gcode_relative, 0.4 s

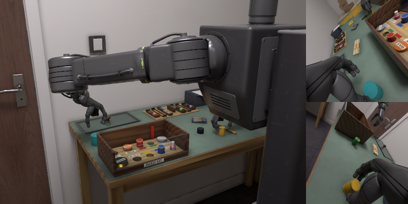R 377 -216 34, 0 0 -100, 49 87 0, 35, tips 12 16 104, 20 63 105, 5 63 105, -8 34 56, -18 33 49. L 566 291 90, -1 5 -100, -26 96 5, 53, tips 13 -6 104, 20 -72 105, 6 -72 105, -8 -33 56, -18 -33 49. Base. Camera -422 567 500, 84 -46 -31, -48 -88 0

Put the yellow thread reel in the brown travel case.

T1 G91 G1 X0.1 Y0.2 Z-0.7 A0.0 B0.0 C0.0 S22.2
T1 M100 (thumb) 0.9 5.0 0.0
T1 M100 (index) 0.0 -3.2 0.1
T1 M100 (middle) 0.0 -2.4 0.1
T2 G91 G1 X0.0 Y0.0 Z0.0 A0.0 B0.0 C0.0 S52.6
